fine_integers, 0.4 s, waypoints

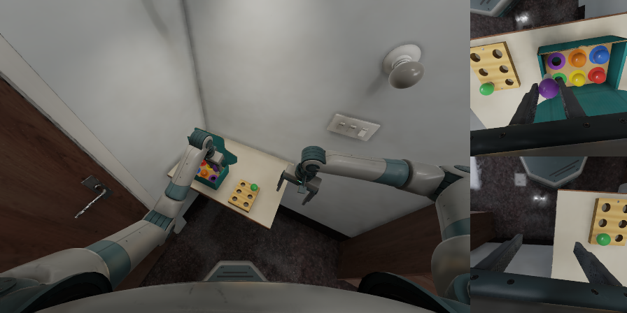R 453 -255 168, 0 0 -100, 55 83 0, 110. L 613 98 155, 21 -12 -97, 48 88 0, 41. Base. Head 0 50. Camera 133 -1 826, 64 0 -77, 0 -100 0
45264,-25483,16756,9042,30072,0,10951,61326,9839,15509,7170,28133,-881,4131,0,0,0,3,8743

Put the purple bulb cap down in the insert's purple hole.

45262,-25484,16745,9044,30072,-16,10951,61806,12835,9955,7146,28127,-858,3931,-1,-1,-4,3,8743
